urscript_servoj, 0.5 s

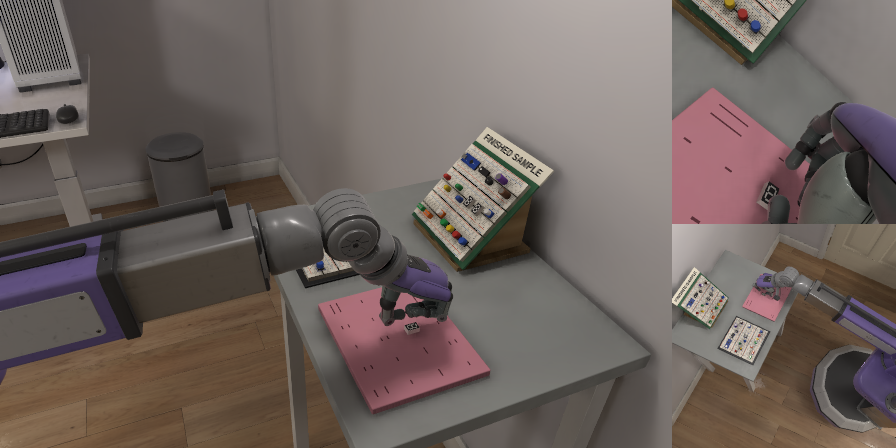R joints -12 95 123 4 -58 -6, 742 168 836, 0 0 -100, 96 29 0, 10, tips 17 27 104, 18 68 105, 6 36 87, -9 31 78, -18 32 70. Torso joints 480. Camera 597 -387 1379, 5 83 -56, 100 -7 -1
servoj([-0.2010, 1.6649, 0.123, 0.0711, -1.0176, -0.1108])
rq_move(227)
set_thumb([0.017, 0.027, 0.104])
set_index([0.018, 0.068, 0.105])
set_middle([0.006, 0.036, 0.087])
set_ring([-0.009, 0.031, 0.078])
set_little([-0.018, 0.032, 0.070])
set_torso([0.480])

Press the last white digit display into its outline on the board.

servoj([-0.1984, 1.6386, 0.121, 0.0692, -0.9894, -0.1144])
set_middle([0.006, 0.036, 0.086])
set_ring([-0.009, 0.031, 0.077])
